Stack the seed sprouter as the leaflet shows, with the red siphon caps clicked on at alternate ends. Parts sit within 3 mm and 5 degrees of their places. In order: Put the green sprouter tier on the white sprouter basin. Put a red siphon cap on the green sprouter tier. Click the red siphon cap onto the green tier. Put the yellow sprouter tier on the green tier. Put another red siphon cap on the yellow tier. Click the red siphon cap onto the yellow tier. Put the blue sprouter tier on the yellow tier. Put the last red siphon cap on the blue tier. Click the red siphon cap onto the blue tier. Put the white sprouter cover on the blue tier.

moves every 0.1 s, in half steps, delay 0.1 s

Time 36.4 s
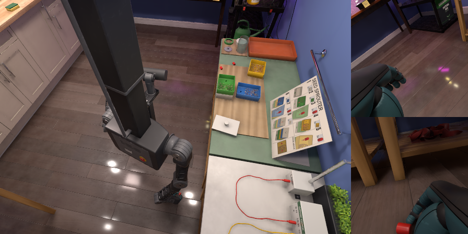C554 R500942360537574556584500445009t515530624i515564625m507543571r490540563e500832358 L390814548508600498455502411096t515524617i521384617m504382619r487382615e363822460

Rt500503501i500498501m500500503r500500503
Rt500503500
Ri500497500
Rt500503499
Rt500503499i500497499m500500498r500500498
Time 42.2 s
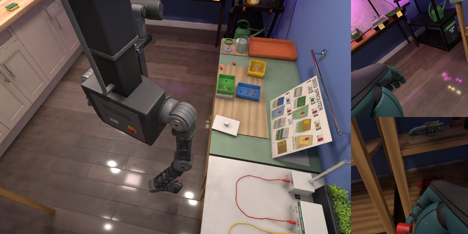C554 R500860360537574556584500445005t515533624i515563625m507543571r490540563e504752358 L390732548508600498455502411096t515524617i521384617m504382619r487382615e363742461

R500456500e502456501 L500456500e500456500
R500458500e499456502 L500458500e501456498
R500456500e500456500 L500458500e500456500
R500458500e498456499 L500460500e501458498
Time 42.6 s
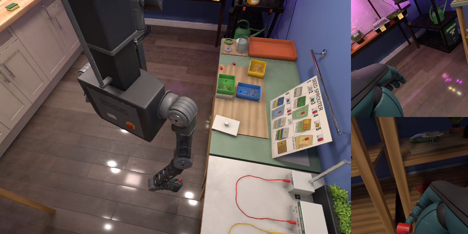C554 R500851360537574556584500445005t515533624i515563625m507543571r490540563e504744358 L390723548508600498455502411096t515524617i521384617m504382619r487382615e363733461

R500462500e491456500 L500462500e500458496
R500470500e478458502 L500470500e502460492
R498478499e485468503 L500476500e501470494
R498484499e495480502 L500484500e501482498
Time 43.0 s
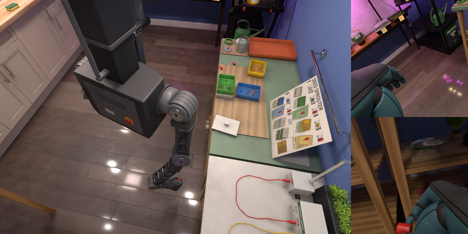C554 R500844360537574556584500445005t515533624i515563625m507543571r490540563e501735358 L390716548508600498455502411096t515524617i521384617m504382619r487382615e363725460

R500490500e503492499 L500490500e500492500
hold
hold
hold
R505500528499504502500
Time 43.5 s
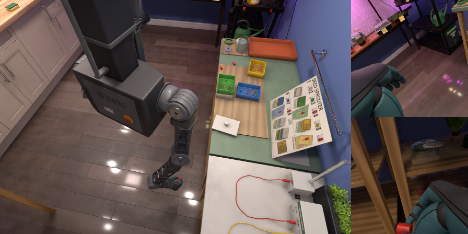C554 R500842360537574556584500445005t515533624i515563625m507543571r490540563e501732358 L390714548508600498455502411096t515524617i521384617m504382619r487382615e363722460

R510498560497510505500
R515498596494516506500
R518496608494518506500
R516494614495518509500
